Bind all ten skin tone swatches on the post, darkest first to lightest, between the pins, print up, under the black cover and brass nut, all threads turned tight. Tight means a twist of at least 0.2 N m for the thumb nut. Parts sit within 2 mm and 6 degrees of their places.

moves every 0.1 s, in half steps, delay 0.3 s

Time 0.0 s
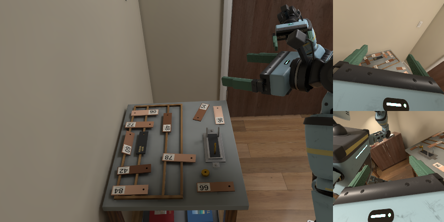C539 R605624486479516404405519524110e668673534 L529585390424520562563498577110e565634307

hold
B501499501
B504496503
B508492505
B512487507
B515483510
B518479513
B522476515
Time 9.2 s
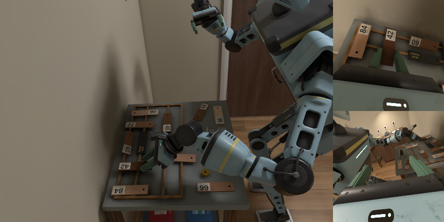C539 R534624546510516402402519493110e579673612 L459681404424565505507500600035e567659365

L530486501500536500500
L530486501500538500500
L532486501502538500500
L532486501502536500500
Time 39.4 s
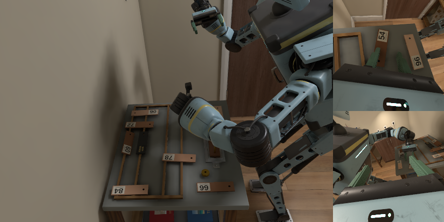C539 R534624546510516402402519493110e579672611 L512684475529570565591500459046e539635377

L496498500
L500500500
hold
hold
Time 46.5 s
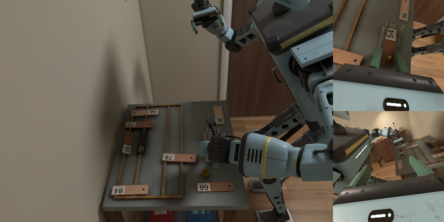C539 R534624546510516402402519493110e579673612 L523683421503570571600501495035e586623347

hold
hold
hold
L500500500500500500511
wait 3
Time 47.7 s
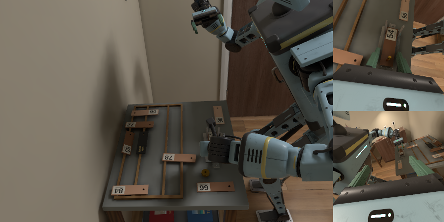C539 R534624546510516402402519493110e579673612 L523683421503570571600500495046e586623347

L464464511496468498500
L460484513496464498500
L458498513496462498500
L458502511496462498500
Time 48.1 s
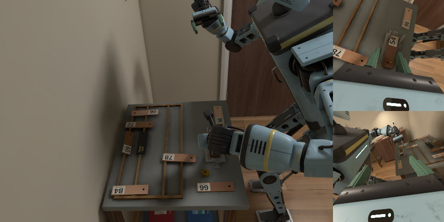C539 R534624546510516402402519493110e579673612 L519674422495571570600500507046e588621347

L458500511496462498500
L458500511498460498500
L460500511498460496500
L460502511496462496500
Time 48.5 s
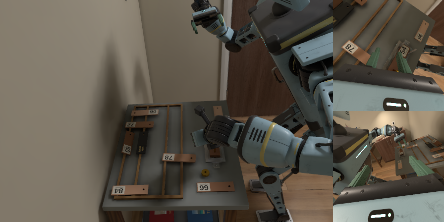C539 R534624546510516402402519493110e579673612 L510673424478574564594499534046e586621347

L458500511496462496500
L460500509498460496500
L460500509498460496500
L460502509498460496500
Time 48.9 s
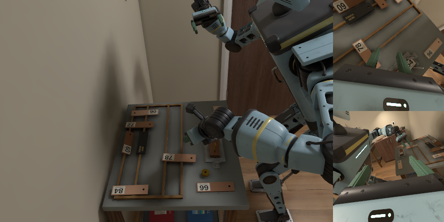C539 R534624546510516402402519493110e579673612 L501674427462576553581498559046e581623348

L462502509498460496500e454504517
L462502509498460496500e452504519
L462500509500462496500e452512523
L462504507500462494500e451518527
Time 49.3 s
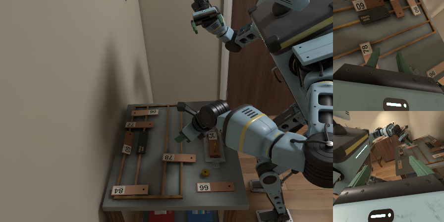C539 R534624546510516402402519493110e579673612 L492674429451578540560497580046e573626351

L464504507500462494500e449514529
L464504509500460496500e447512533
L464502509500460496500e447510535
L464502509500462496500
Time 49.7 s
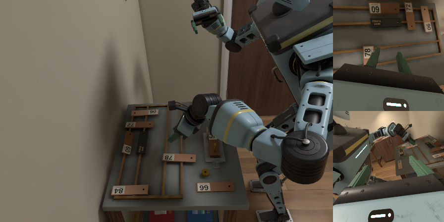C539 R534624546510516402402519493110e579672612 L484674430445580524534495594046e563628356

L466504509500462494500
L466504509502462496500
L466504509502462496500
L466504509502462496500
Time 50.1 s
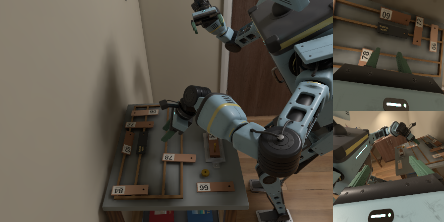C539 R534624546510516402402519493110e579673612 L477675432443582508506494600046e552630363

L466504509502462496500
L466504509502462496500
L466504511502462496500
L466504511502462498500
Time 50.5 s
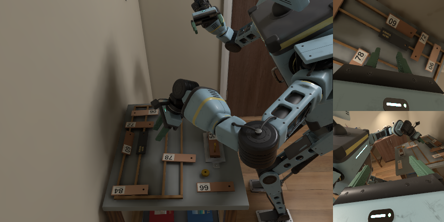C539 R534624546510516402402519493110e579673612 L469676434446584493477493597046e542632372

L466504511502462498500e465498553
L468504511504460498500
L468504511504460498500
L470506511504462498500
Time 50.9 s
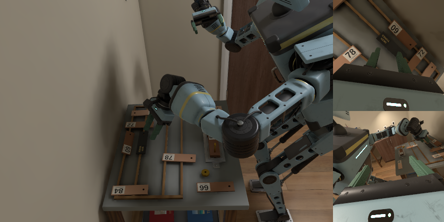C539 R534624546510516402402519493110e579673612 L462677436452585480450492586046e534634383

L468504511504464500500
L468504511504462500500
L468506511504462500500
L468504511504462500500
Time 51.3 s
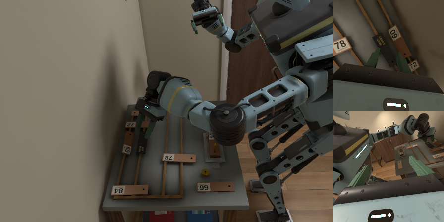C539 R534624546510516402402519493110e579673611 L455678439461587470427491568046e527634395

L468504511504462500500
L468504513504462500500
L472504513504466502500
L476502511504472502500
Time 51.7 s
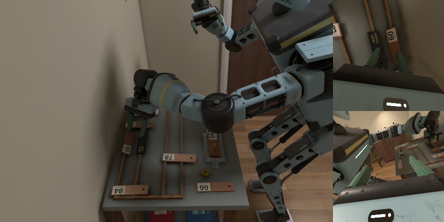C539 R534624546510516402402519493110e579672611 L448679441471589463411489544046e522634409

L482502506502478502500
L486502504502486502500
L492502502500492500500
hold
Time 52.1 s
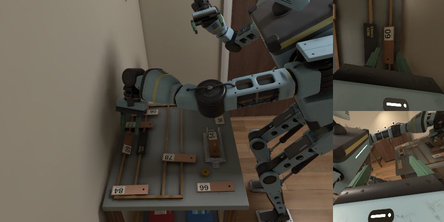C539 R534624546510516402402519493110e579672612 L442680443481590460403489521046e519632424

hold
hold
hold
L500500500
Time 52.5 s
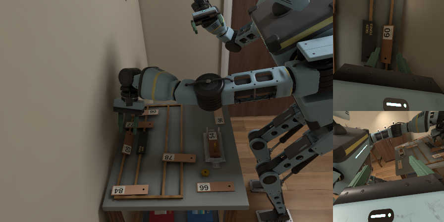C539 R534624546510516402402519493110e579672612 L441680444483590459402488516046e519630431

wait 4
L500510500502500500500
L500522500
L500530500
L500532502502498502500
L500528502
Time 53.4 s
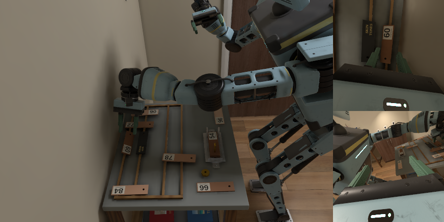C539 R534624546510516402402519493110e579672611 L441681444483590460402488516046e519631431

L500520500
L500510500
L500504500
hold
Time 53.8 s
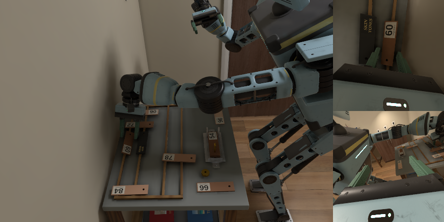C539 R534624546510516402402519493110e579673611 L441687444483590461402487515046e520633431

hold
hold
L500502500
L500504500
hold
L500500500
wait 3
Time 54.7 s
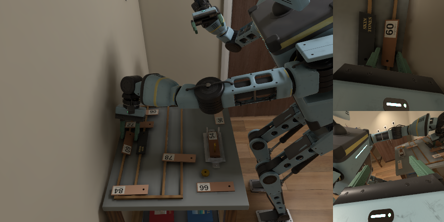C539 R534624546510516402402519493110e579672611 L441689444483590461402487515046e520634432

hold
hold
L500500500500500500460
L500500500500500500460
L500500500500500500461
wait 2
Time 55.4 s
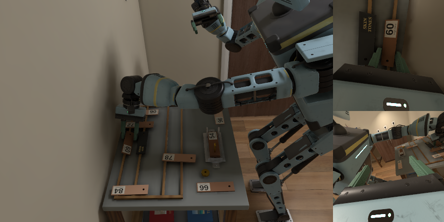C539 R534624546510516402402519493110e579673611 L441689444483590461402487515035e520634432

hold
hold
L498514500502502500500
L500498500502504500500
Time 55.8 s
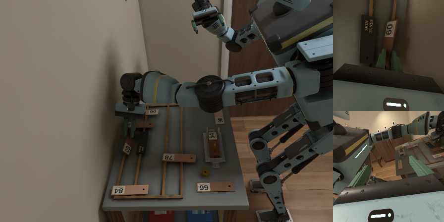C539 R534624546510516402402519493110e579672611 L441686444482590460402487515015e520633432

L512488506502512500500
L528486511502524498500
L536482517500534498500
L542490519500538498500
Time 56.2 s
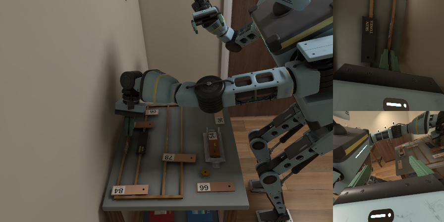C539 R534624546510516402402519493110e579673611 L442684444483590461402488516005e519632431

L548502521500540498500
L550504519500538496500
L552504519498536494500
L550504519498536496500
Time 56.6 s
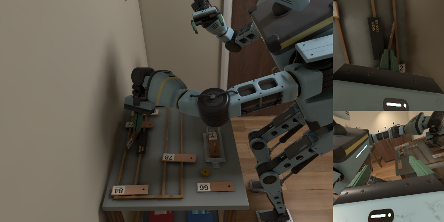C539 R534624546510516402402519493110e579672612 L451681448475591466409490539003e521635417

L550504521498538496500
L550504519498538496500
L548506519498536496500
L548506519500536494500
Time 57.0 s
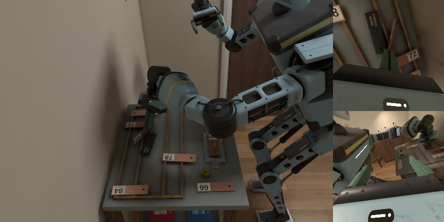C539 R534624546510516402402519493110e579673611 L461681452468591473423492563003e524637406

L550506521500536494500
L550506521498536494500
L561510525498538490500
L570514520496540488500
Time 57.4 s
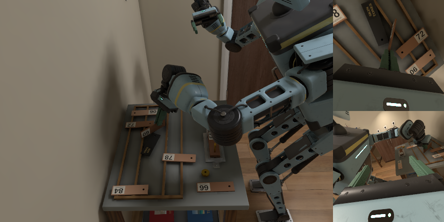C539 R534624546510516402402519493110e579673611 L471682456462590480442494582003e526638399

L570518516494538488500
L564522517494536486500
L558518519494536488500
L554518519496536490500
